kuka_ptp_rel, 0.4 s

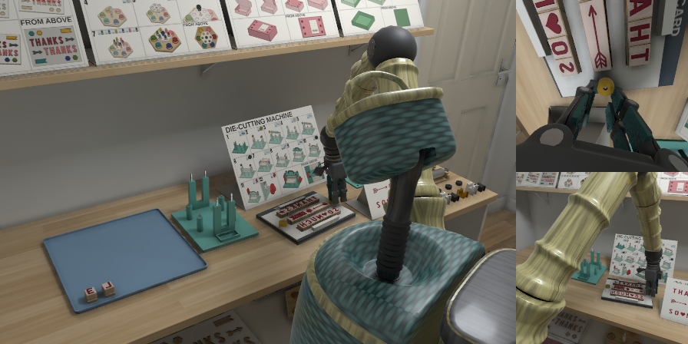R joints 150 26 -32 104 -20 -39 100, 563 -689 51, -10 -13 -99, 82 -57 -1, 25. Torso joints 528. Camera -225 672 914, 58 -68 -45, -75 -66 3

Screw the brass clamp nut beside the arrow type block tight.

PTP_REL {A1 -0.89, A2 -0.89, A3 -0.74, A4 -0.35, A5 3.17, A6 -0.83, A7 5.03}
GRIP(40.7)
